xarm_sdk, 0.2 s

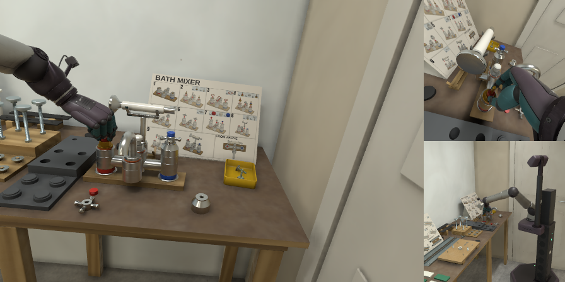R 585 160 127, 36 4 -93, 19 -98 3, 7, tips 13 30 124, 16 59 125, 7 45 63, -10 43 56, -22 42 50. Base. Camera 35 -284 407, 90 23 -36, 29 -95 12
arm.set_servo_cartesian([584.6, 159.6, 126.9, 178.1, -21.0, 11.7])
arm.set_gripper_position(60)
arm.move_thumb(13.3, 30.3, 123.9)
arm.move_index(15.7, 59.3, 124.9)
arm.move_middle(6.8, 44.9, 62.8)
arm.move_ring(-9.9, 43.3, 55.6)
arm.move_little(-21.7, 41.7, 50.4)
base.move(0.0, 0.0, 0.0)

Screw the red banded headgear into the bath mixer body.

arm.set_servo_cartesian([584.6, 162.3, 126.1, 177.8, -21.1, -18.7])
arm.set_gripper_position(0)
arm.move_thumb(16.9, 42.6, 120.8)
arm.move_index(17.6, 46.6, 121.1)
arm.move_middle(6.8, 44.9, 62.7)
arm.move_ring(-10.2, 42.8, 55.7)
arm.move_little(-21.3, 41.7, 50.4)
base.move(0.1, 0.0, 0.0)
